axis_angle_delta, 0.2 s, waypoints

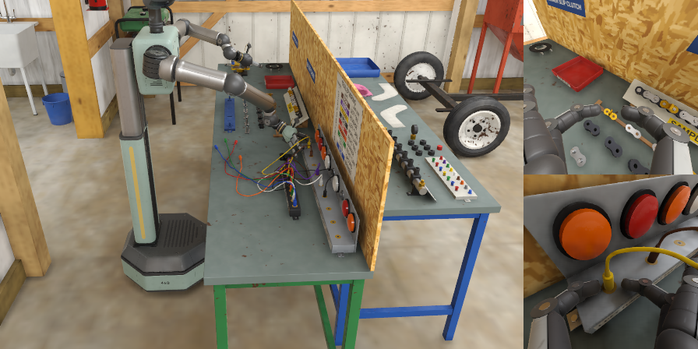R 770 -231 43, 77 -47 -43, -51 -86 3, 26, tips 0 -23 129, 23 101 130, 0 21 130, -23 102 130. L 562 516 227, 73 50 -47, 57 -82 1, 25, tips 0 23 129, 23 -102 129, 0 -20 131, -23 -103 129. Base. Camera 420 -2284 1057, 5 87 -49, 100 -6 0

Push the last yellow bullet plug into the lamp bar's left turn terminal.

right position: 0.0 0.0 -0.1; rotation: -0.76 -0.38 0.52 0.2; gripper: 2.6; thumb: 0.0 0.0 0.0; index: 0.0 0.2 -0.2; middle: 0.0 -0.1 0.0; ring: 0.0 0.0 0.0
left position: 0.0 -0.1 0.0; rotation: 0.03 0.99 -0.10 0.6; gripper: 2.6; thumb: 0.0 0.0 0.0; index: 0.0 0.0 0.0; middle: 0.0 0.0 0.0; ring: 0.0 0.0 0.0
base: 0.0 -0.1 0.0
